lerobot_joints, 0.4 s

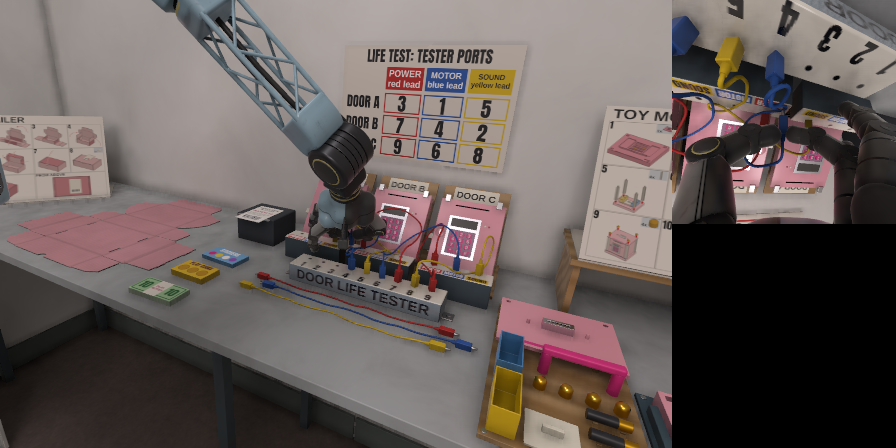R joints -74 69 -46 104 -50 -51 -30, 636 567 88, 30 58 -76, -91 42 -3, 5, tips 0 -16 157, 30 80 179, 0 12 160, -30 95 176. Torso joints 590. Base. Camera 375 -188 402, 27 90 -34, 96 -27 5
{"j1.pos": -73.9, "j2.pos": 69.4, "j3.pos": -46.4, "j4.pos": 103.6, "j5.pos": -50.0, "j6.pos": -50.6, "j7.pos": -29.7, "grip.pos": 3, "thumb_x.pos": 0.0, "thumb_y.pos": -15.8, "thumb_z.pos": 156.9, "index_x.pos": 30.3, "index_y.pos": 80.4, "index_z.pos": 179.0, "middle_x.pos": 0.0, "middle_y.pos": 12.4, "middle_z.pos": 160.2, "ring_x.pos": -30.3, "ring_y.pos": 94.6, "ring_z.pos": 176.3, "t1.pos": 589.9, "forward.pos": 0.0, "left.pos": 0.0, "turn_left.pos": 0.0}

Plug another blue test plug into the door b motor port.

{"j1.pos": -73.9, "j2.pos": 69.5, "j3.pos": -46.3, "j4.pos": 103.5, "j5.pos": -50.0, "j6.pos": -50.5, "j7.pos": -29.7, "grip.pos": 0, "thumb_x.pos": 0.0, "thumb_y.pos": -0.9, "thumb_z.pos": 148.5, "index_x.pos": 30.3, "index_y.pos": 87.4, "index_z.pos": 177.9, "middle_x.pos": 0.0, "middle_y.pos": -12.2, "middle_z.pos": 144.2, "ring_x.pos": -30.3, "ring_y.pos": 94.9, "ring_z.pos": 176.1, "t1.pos": 589.8, "forward.pos": -0.1, "left.pos": 0.1, "turn_left.pos": 0.0}
